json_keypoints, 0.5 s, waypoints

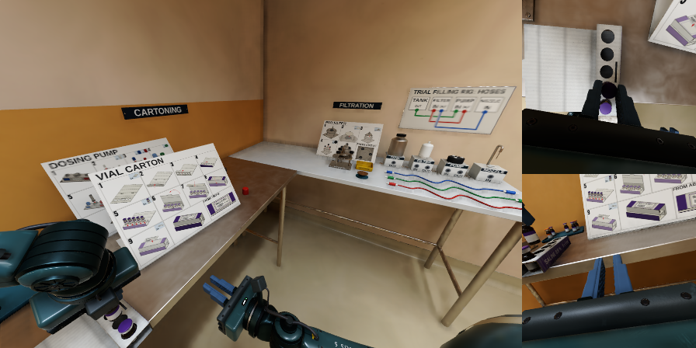R 435 5 13, 74 67 1, 67 -74 0, 14. L 401 191 99, 35 23 -91, 57 -82 1, 21. Base. Camera 117 -28 459, 87 -28 -41, -31 -95 0
{"right": {"points": [345.6, -75.2, 11.6, 423.4, 17.8, 12.8, 446.1, -7.4, 12.9]}, "left": {"points": [359.8, 163.5, 207.8, 413.1, 174.4, 98.9, 389.6, 208.5, 98.6]}, "base": [0.0, 0.0, 0.000]}

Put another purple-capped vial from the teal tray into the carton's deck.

{"right": {"points": [345.8, -75.3, 12.0, 423.2, 18.0, 12.8, 446.0, -7.1, 12.5]}, "left": {"points": [356.7, 160.7, 199.8, 408.7, 172.5, 90.7, 387.1, 203.9, 90.5]}, "base": [0.1, -0.1, 0.000]}
